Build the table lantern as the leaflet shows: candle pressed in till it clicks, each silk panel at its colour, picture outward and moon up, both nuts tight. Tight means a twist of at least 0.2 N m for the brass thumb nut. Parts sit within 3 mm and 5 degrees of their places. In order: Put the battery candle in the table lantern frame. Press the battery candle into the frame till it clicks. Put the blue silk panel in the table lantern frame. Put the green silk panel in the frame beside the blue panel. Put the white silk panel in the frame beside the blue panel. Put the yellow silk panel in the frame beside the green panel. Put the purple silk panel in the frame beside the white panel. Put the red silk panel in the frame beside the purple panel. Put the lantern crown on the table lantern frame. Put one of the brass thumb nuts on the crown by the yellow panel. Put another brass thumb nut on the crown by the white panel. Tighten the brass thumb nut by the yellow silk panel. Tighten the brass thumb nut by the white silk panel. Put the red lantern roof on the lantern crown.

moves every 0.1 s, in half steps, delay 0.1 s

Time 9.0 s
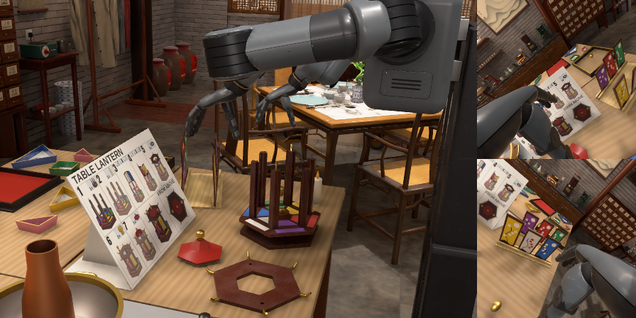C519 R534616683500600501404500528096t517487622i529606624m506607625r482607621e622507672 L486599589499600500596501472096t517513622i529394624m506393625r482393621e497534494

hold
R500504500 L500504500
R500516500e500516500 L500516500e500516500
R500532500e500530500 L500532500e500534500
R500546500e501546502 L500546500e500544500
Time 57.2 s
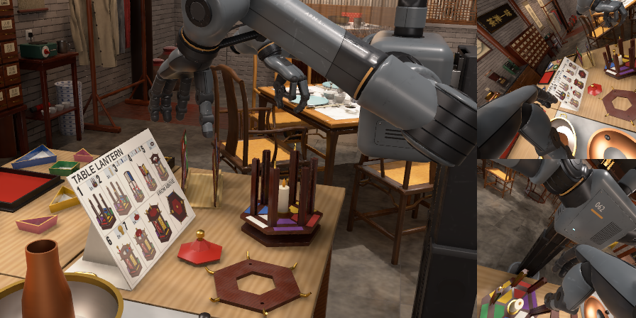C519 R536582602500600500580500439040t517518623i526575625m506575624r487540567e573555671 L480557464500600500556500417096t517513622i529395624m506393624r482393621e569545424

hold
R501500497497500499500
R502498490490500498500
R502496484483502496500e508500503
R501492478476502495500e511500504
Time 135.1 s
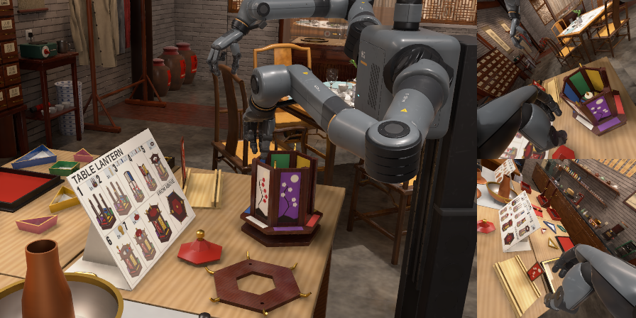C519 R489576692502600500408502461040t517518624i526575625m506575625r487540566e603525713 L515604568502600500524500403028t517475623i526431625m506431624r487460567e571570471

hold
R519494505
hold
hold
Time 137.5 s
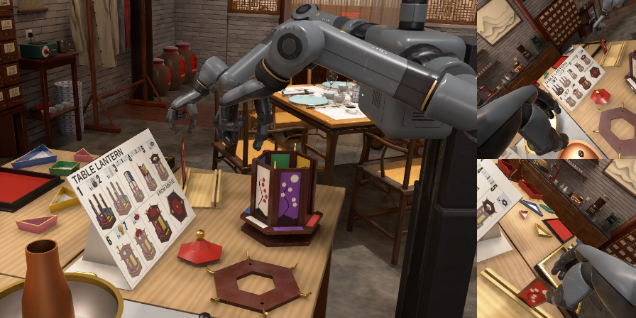C519 R457623675500600500400500497028t517524624i526569624m506569624r487540566e558536706 L503574489499600500590501456039t517481623i526425625m506425624r487460567e608554461

L502502419499472498500e518506501
R500500500 L500504445500482500500
L500502474498492501500
hold
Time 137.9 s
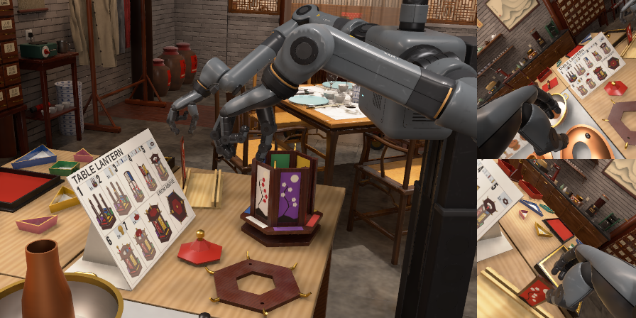C519 R457623675500600500400500497028t517524624i526569624m506569624r487540566e558537706 L504575476499600500595501470039t517481623i526425625m506425624r487460567e611556462

hold
hold
R497514499500504500500t500504500i500498500m500498500
R492528497502508499500t500505499i500499500m500499500
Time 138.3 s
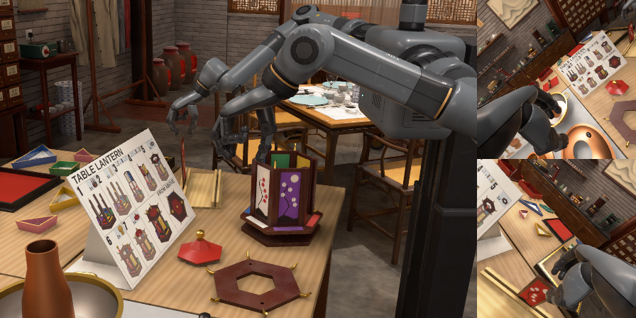C519 R457624675500600500400500498027t517525624i526569625m506569624r487540566e558537706 L504574476499600500595500470039t517481623i526425625m506425624r487460567e611555462

R492538497502508499500t501517496i499493498m500493498r500500499
R495540498t500501500i500497500m500497500r500500501
R498532501500502500500t501508498i500496499m500496499r500500499 L500500500
R500520500t499493502i500502501m500501501r500500501
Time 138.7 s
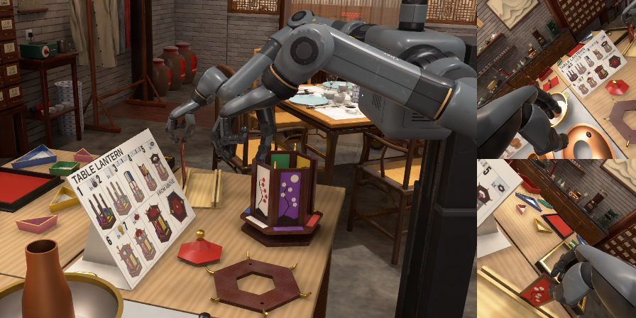C519 R456632675501600500400501502014t517534622i525564624m506564624r487540566e555542704 L504575476500600499595500470039t517481623i526425625m506425624r487460567e611556462

R500508500i500501501m500501501
hold
hold
hold
Rt500506500i499494500m500495500
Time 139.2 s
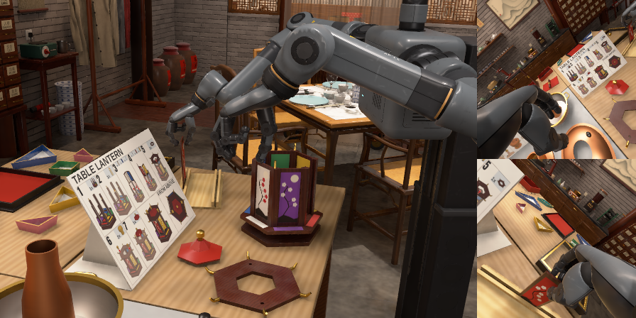C519 R456633675500600500400500502020t516529624i525565625m506565624r487540567e554543704 L504575476499600500595500470039t517481623i526425625m506425624r487460567e611556462

hold
Rt500506500i499494500m500495500
Rt500505500i499494500m500495500
Rt500505500i499494500m500495500
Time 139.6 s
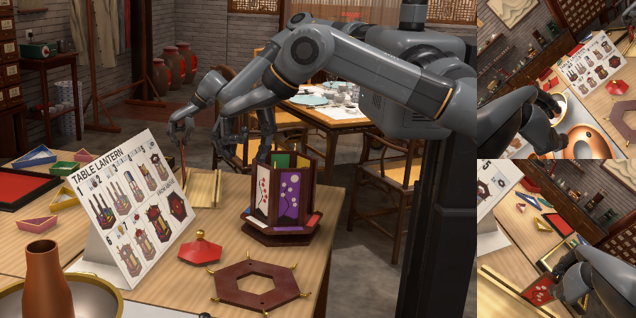C519 R456633675500600500400500502006t516536624i524558625m506559625r487540567e554543704 L504575476499600499595500470039t517481623i526425625m506425624r487460567e611556462

Rt500505500i499493500m500495500
Rt501501500i500498499m500495500
Rt501509497i500494497m500497498
R500502500t503524490i499488495m500491495r500500497
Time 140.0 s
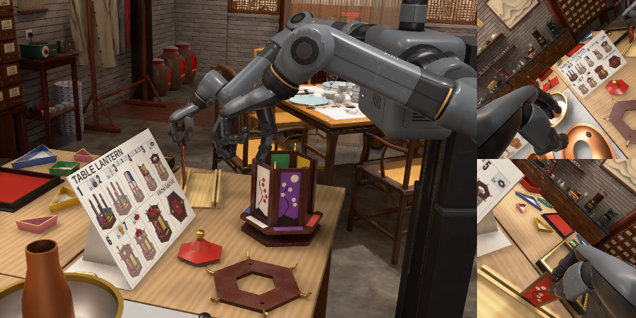C519 R456633675500600500400500502001t516537624i524554625m506555625r487540567e554543704 L504575476499600499595500470039t517481623i526425625m506425624r487460567e611556462

Rt505537481i498481492m500486491
Rt506538479i498479490m500483490r500500497
R500500500498500501500t507538479i498478489m500482489r500500497
R500496500r500500497
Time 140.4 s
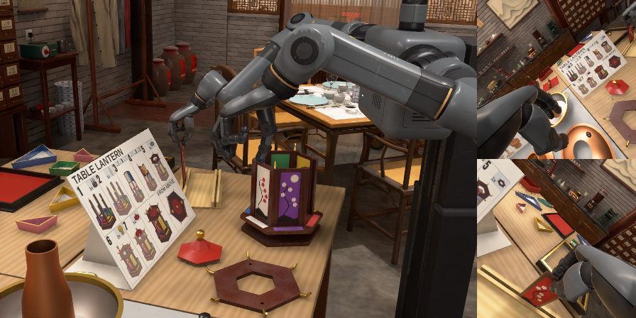C519 R455633675500600500400500502000t516539623i524554625m506555624r487540563e554543704 L504575476500600499595500470039t517481623i526425625m506425624r487460567e611556462

R500488500r500500497
R501470497m500483490r500500497
R504452494
R512440477r500501497e516466506
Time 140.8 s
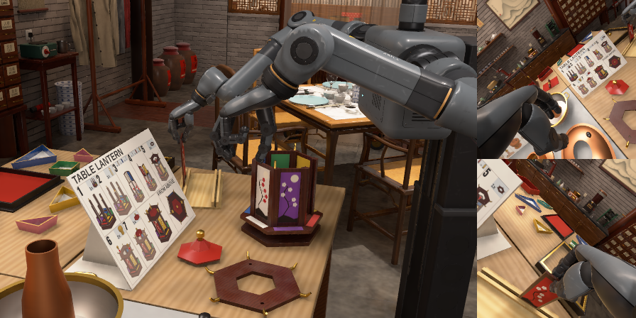C519 R456627674500600500400500502000t516539623i524554625m506555624r487540559e556540705 L504575476500600499595500470039t517481623i526425625m506425624r487460567e611556462

R524438450500502500500e518468507
R536438428501502502500e515472504
R546438410501502502500r500501499
R550436400501502502500
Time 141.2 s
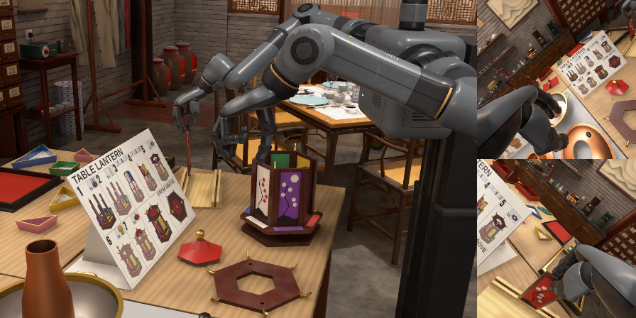C519 R463614660498600500400498503000t516539623i524554625m506555624r487542557e560534706 L504575476500600499595500470039t517481623i526425625m506425624r487460567e611555462

R551436397
R553438396500502500500
R551438397499502503500
R551438397e473480477
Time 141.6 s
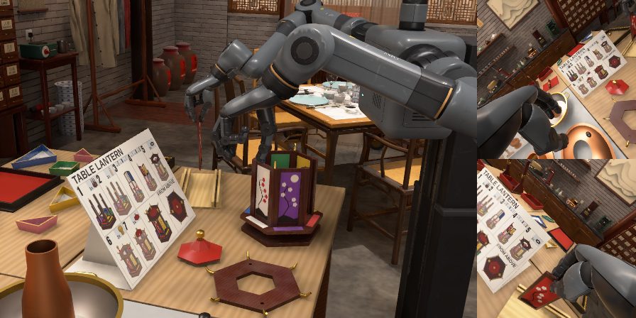C519 R474600638496600500400496505000t516539623i524554625m506555624r487542557e558531705 L504575476500600499595500470039t517481623i526425625m506425624r487460567e611555462

R551436397500502500500e466474471
R551436397501502502500e458474464
R551438397e453476457
R551438397501502502500e449472448
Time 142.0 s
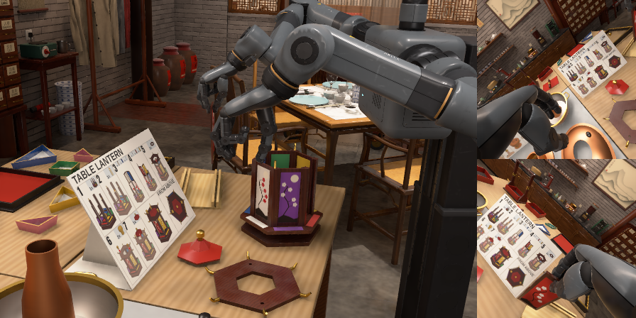C519 R485587616495600500400495506000t516539623i524554625m506555624r487542557e550525698 L504574476499600499595500470039t517481623i526425625m506425624r487460567e611555462

R551438397e447470438
R551436397501502502500e449466433
R551438397e452462420
R552448399501502502500e456462412
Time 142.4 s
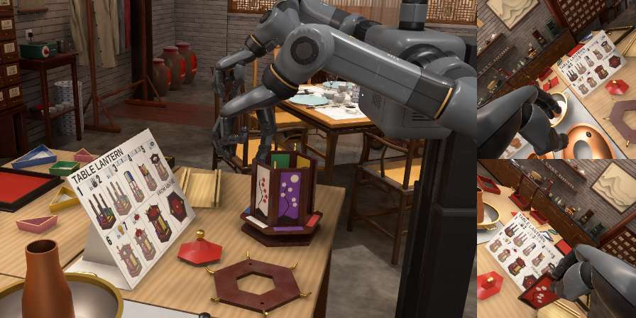C519 R497573594493600500401493508000t516539623i524554625m506555624r487542557e539518683 L504575476500600499595500470039t517481623i526425625m506425624r487460567e611555462

R551460397e459468405
R550476400499502503500e463474400
R549490402e471480397
R542496416
